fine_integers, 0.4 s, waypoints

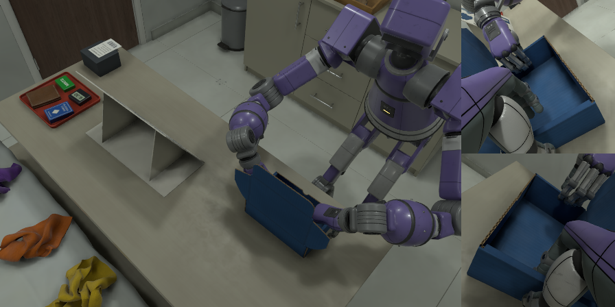R 527 -93 36, 0 0 -100, 1 100 0, 5, tips 15 21 124, 21 41 122, 6 42 123, -12 45 121. L 509 116 80, 0 -1 -100, -11 99 -1, 45, tips 15 -17 124, 21 -77 126, 4 -77 125, -12 -75 122. Base. Camera 1121 340 1121, -45 -45 -77, -73 69 3
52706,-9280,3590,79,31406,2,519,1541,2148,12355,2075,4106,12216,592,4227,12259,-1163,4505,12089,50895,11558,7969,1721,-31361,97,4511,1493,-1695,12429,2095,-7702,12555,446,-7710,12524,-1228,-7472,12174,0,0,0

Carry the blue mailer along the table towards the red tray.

52694,-9264,3472,95,31417,40,0,1690,3452,12109,2009,3818,12127,482,3733,11947,-1157,4480,12078,51041,11596,5670,1584,-31368,97,3719,1515,-1942,12522,2092,-7205,12577,350,-7234,12531,-1230,-7315,12174,-4,9,1
